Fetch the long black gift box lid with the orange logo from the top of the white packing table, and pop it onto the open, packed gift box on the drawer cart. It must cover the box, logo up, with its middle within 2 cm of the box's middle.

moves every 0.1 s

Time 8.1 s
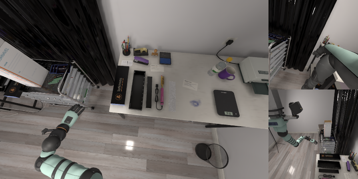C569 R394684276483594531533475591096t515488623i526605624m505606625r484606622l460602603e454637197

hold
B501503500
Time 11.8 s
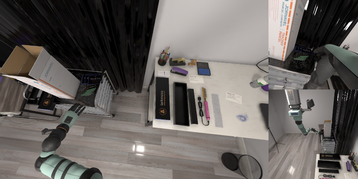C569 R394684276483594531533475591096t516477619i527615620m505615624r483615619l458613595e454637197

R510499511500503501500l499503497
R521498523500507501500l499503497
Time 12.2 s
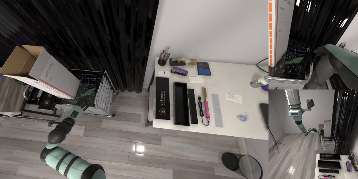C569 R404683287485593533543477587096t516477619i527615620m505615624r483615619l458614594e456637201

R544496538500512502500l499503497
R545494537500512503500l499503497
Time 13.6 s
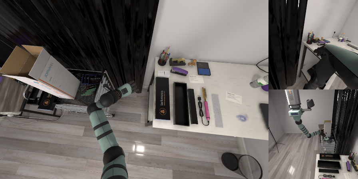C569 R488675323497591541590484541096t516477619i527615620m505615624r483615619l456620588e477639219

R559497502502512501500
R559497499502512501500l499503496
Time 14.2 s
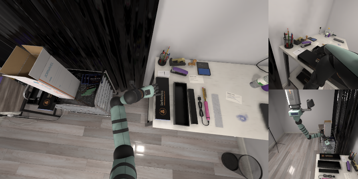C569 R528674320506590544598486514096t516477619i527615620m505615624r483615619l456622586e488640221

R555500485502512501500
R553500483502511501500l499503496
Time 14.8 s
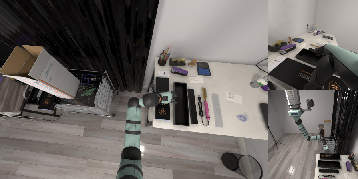C569 R556674310514588545599488493096t516477619i527615620m505615624r483615619l455624583e497640220

R511500494l500498502
R503500498500501500500
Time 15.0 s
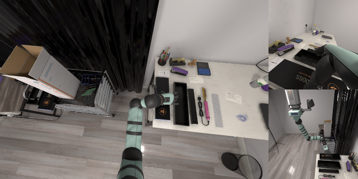C569 R558674309514588546599488492096t516477619i527615620m505615624r483615619l456622584e498641219

Rl500499501
R500500501
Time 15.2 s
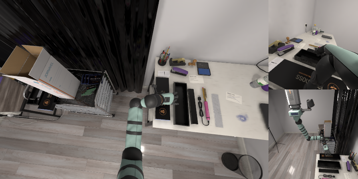C569 R557674309515588545599488492096t516477619i527615620m505615624r483615619l456622585e498641219

hold
R500505500e500505500
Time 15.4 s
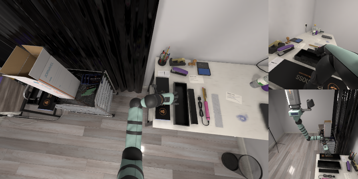C569 R558674310515588545599488492096t516477619i527615620m505615624r483615619l456622585e498641219

R500513500e500513500
R500521500e500519500
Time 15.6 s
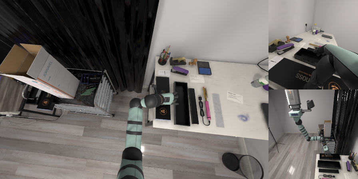C569 R558675310515588545599488492096t516477619i527615620m505615624r483615619l456622585e498640219

R500523500e500521500
R500521499e500521500
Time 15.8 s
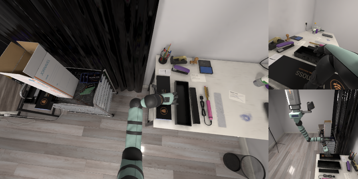C569 R558675309515588545599488492096t516477619i527615620m505615624r483615619l456622585e498640219

R500516500e500519501
R500508500e500511501
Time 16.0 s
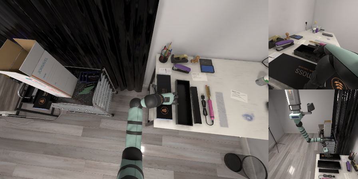C569 R558674309515588545599488491096t516477619i527615620m505615624r483615619l456622585e498640219

hold
hold
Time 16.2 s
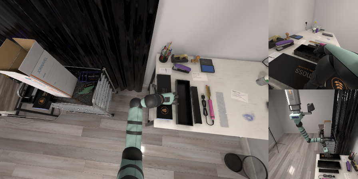C569 R558674309515588546599488492096t516477619i527615620m505615624r483615619l456622585e498641219

hold
hold
R500512500
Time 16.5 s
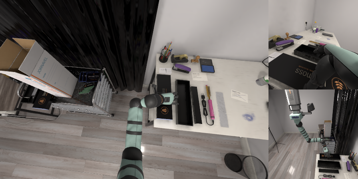C569 R558674309515588545599488492096t516477619i527615620m505615624r483615619l456622585e498641219

R500524500
R500528499
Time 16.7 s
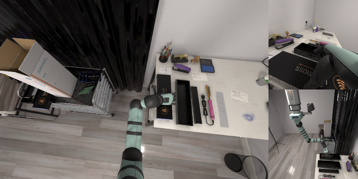C569 R558678310515588545599488492096t516477619i527615620m505615624r483615619l456622585e498641218

R500525500
R500521500
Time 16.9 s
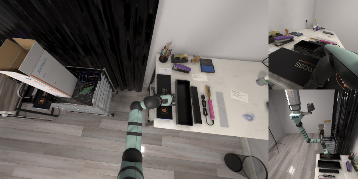C569 R557685310515588545599488492096t516477619i527615620m505615624r483615619l456622585e498641217

R500516500
R500508500
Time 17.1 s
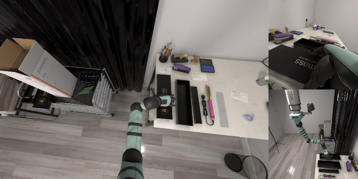C569 R557689310515588545599488492096t516477619i527615620m505615624r483615619l456622585e498642216

R500502500
R500500500
hold
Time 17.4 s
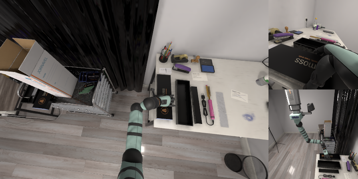C569 R557690310515588545599488492096t516477619i527615620m505615624r483615619l456622585e498642216

Rt499506503m500492502r501493503
Rt499515505m500490502r501490503
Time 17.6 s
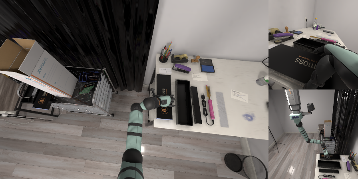C569 R558690310515588545599488492096t516478619i527615620m505613624r483614619l456622585e498642216

Rt497515504m500490502r500497501
Rt494519504m500490501r501492502
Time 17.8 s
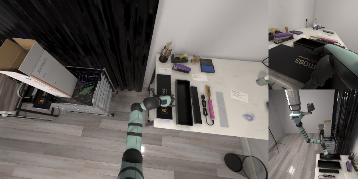C569 R557689310515588546599488492096t515485621i527615620m505608625r483611620l456622585e498642216

Rt492519503r501490503
Rt491513502
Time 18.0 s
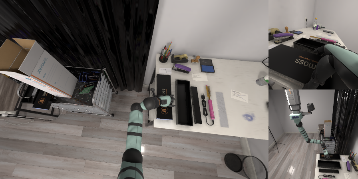C569 R558689310515588546599488491096t513486621i527615620m505608625r484610620l456622585e498642216

Rm500490501r501492503
Rt495513503
Rt498513503
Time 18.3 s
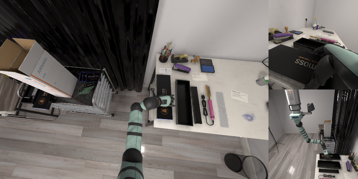C569 R558689310515588545599488491096t510485620i527615620m505607625r484610620l456622585e498642216

Rt501514504
hold
hold
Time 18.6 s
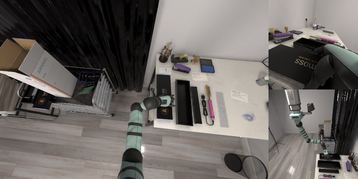C569 R558689310515588545599488491096t512485621i527615620m505607625r484610621l456622585e498642216

R499492500
R500481499
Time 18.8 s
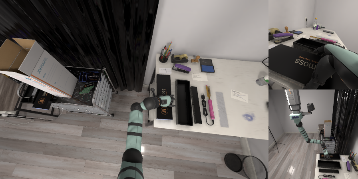C569 R557689309514588545599488492096t512485621i527615620m505607625r484609621l456622585e498642216

R501470496
R501466488
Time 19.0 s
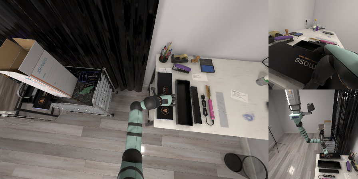C569 R558682309515588545599488492096t512485621i527615620m505607625r484609621l456622585e498642216

R502474472
R505487457
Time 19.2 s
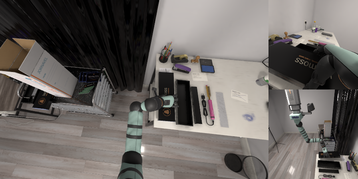C569 R558676305515588546599488492096t512485621i527615620m505607625r484609621l456622585e498643213

R506497448
R506499448499500500500
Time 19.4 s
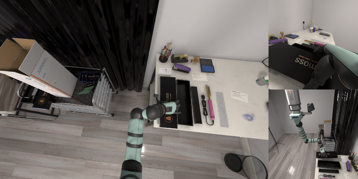C569 R559674292515588546599488492096t512485621i527615620m505607625r484609621l456622585e497645203

R505500448
R506500449499500500500
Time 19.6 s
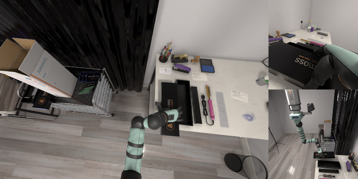C569 R561674280514588545599488492096t512485621i527615620m505607625r484609621l456622585e496646193

R506501448
R505501448499501500500
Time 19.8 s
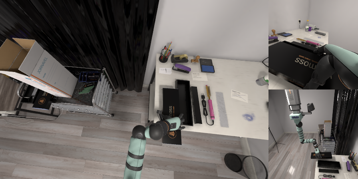C569 R562674271514589544599488492096t512485621i527615620m505607625r484609621l456622585e494647183

R505501448498501500500
R506500449
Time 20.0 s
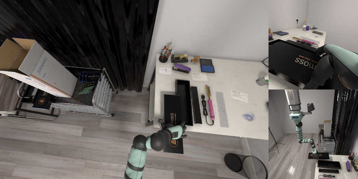C569 R563674257514589543599488492096t512485621i527615620m505607625r484609621l456622585e491646173

R506500449499500499500
R505501450499500500500
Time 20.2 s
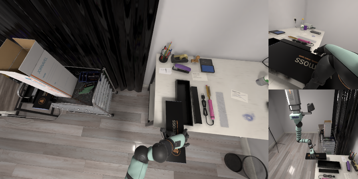C569 R565674245515590542599488492096t512485621i527615620m505607625r484609621l456622585e485643163

R504500459499500500500
R503500469
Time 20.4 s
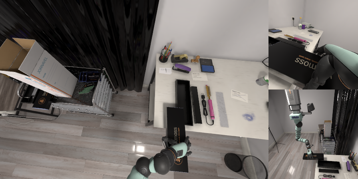C569 R565674237514590541599488492096t512485621i527615620m505607625r484609621l456622585e476641158

R503500475
R502500477
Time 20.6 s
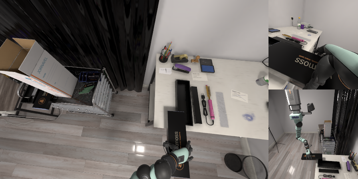C569 R566674230515590541599488492096t512485621i527615620m505607625r484609621l456622585e467639159

R501500480500500500500
R501500483
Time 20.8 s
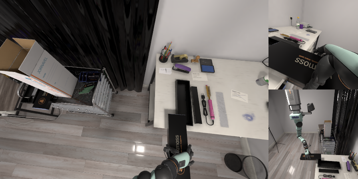C569 R566674226515590541599488492096t512485621i527615620m505607625r484609621l456622585e460637164

R501500490
hold
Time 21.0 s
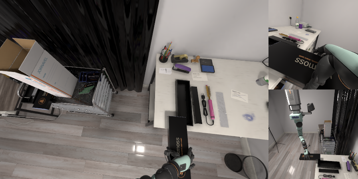C569 R567674223514590541599488492096t512485621i527615620m505607625r484609621l456622585e456637169

hold
hold
hold
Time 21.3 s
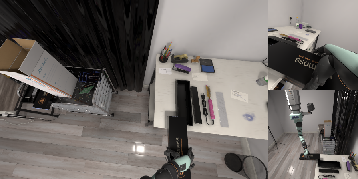C569 R567674223515590541599488492096t512485621i527615620m505607625r484609621l456622585e456637169

B500503500
B500508500
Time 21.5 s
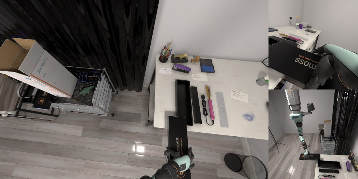C569 R567674223515590541599488492096t512485621i527615620m505607625r484609621l456622585e456637169

B500513500
B500518500
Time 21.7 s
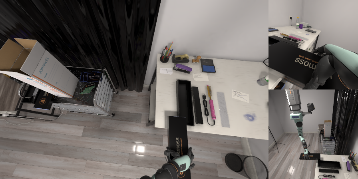C569 R567674223515590541599488492096t512485621i527615620m505607625r484609621l456622585e456637169

B500522500
B500526500
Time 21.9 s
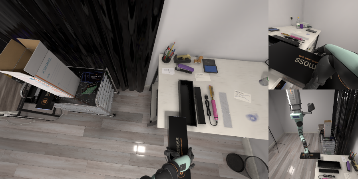C569 R567674223514590541599488492096t512485621i527615620m505607625r484609621l456622585e456637169

B500530500
B499534500
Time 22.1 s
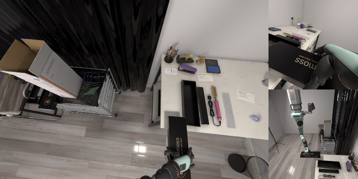C569 R567674223514590541599488492096t512485621i527615620m505607625r484609621l456622585e456637169

B499538500
B500541500
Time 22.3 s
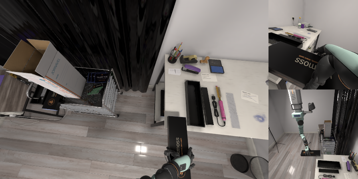C569 R567674223514590541599488492096t512485621i527615620m505607625r484609621l456622585e456637169

B500545500
B500548500
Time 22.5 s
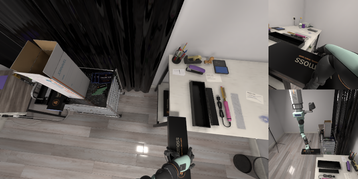C569 R567674223514590541599488492096t512485621i527615620m505607625r484609621l456622585e453637169

B500551500
B500555500
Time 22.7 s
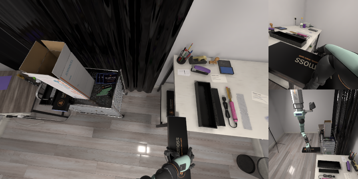C569 R567674223514590541599488492096t512485621i527615620m505607625r484609621l456622585e456637169

B499558500
B499560500
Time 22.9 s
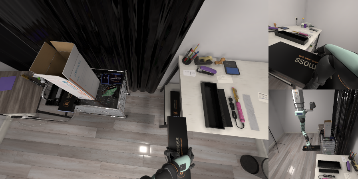C569 R567674223514590541599488492096t512485621i527615620m505607625r484609621l456622585e456637169

B500562500
B500565500
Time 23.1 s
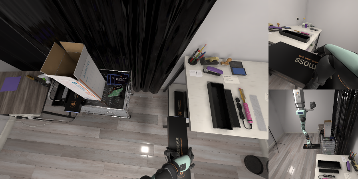C569 R567674223514590541599488492096t512485621i527615620m505607625r484609621l456622585e452637169

B500567500
B499568500
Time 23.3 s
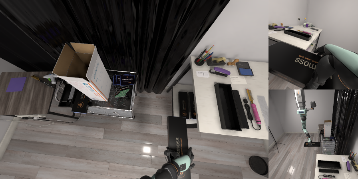C569 R567674223514590541599488492096t512485621i527615620m505607625r484609621l456622585e456637169

B499570500
B500571500
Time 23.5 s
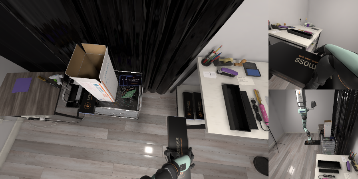C569 R567674223514590541599488492096t512485621i527615620m505607625r484609621l456622585e456637169

B500573500
B500573500
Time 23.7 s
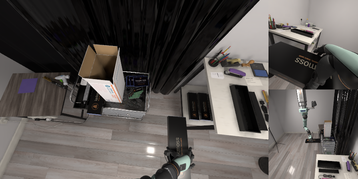C569 R567674223514590541599488492096t512485621i527615620m505607625r484609621l456622585e456637169

B499573500
B499573500
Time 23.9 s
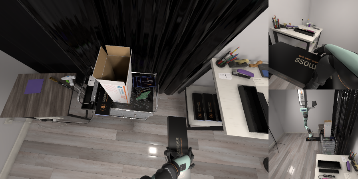C569 R567674223514590541599488492096t512485621i527615620m505607625r484609621l456622585e456637169

B500574500
B500574500
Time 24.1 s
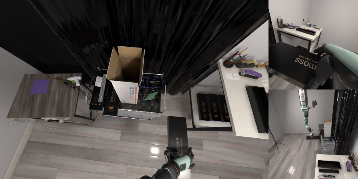C569 R567674223514590541599488492096t512485621i527615620m505607625r484609621l456622585e456637169

B500573499
B499572499
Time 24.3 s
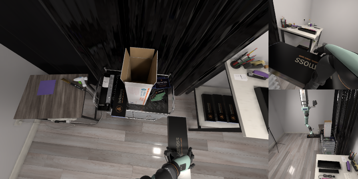C569 R567674223514590541599488492096t512485621i527615620m505607625r484609621l456622585e456637169

B499571500
B500569500
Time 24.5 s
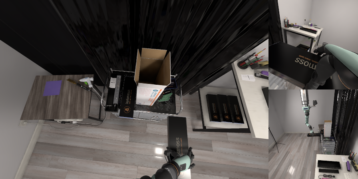C569 R567674223514590541599488492096t512485621i527615620m505607625r484609621l456622585e456637169

B500568500
B500566500
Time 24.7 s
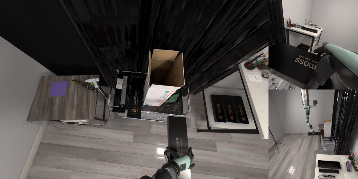C569 R567674223515590541599488492096t512485621i527615620m505607625r484609621l456622585e456637169

B499564500
B499562500
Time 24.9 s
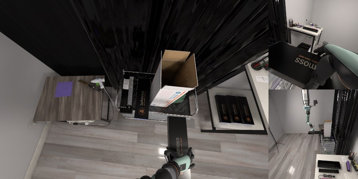C569 R567674223514590541599488492096t512485621i527615620m505607625r484609621l456622585e456637169

B500560500
B500557500
